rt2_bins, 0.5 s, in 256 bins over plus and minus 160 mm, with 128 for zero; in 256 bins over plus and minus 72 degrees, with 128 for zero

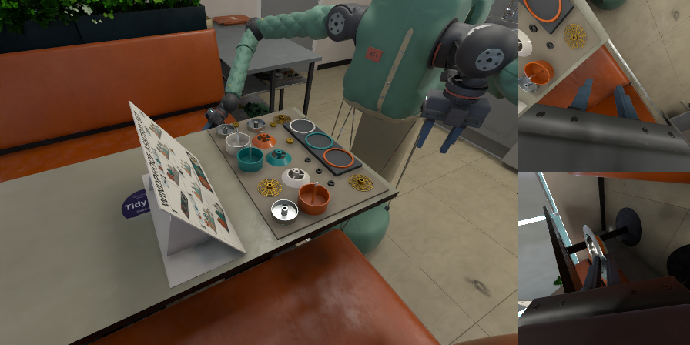R 677 -503 652, 88 10 -46, -45 -5 -89, 10. L 510 332 986, 0 0 -100, -41 91 0, 41. Base. Camera 1152 432 1351, -49 -55 -68, -75 66 1

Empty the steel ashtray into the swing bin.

0 64 156 71 128 128 129 242 128 128 128 128 128 128 160 128 128 128
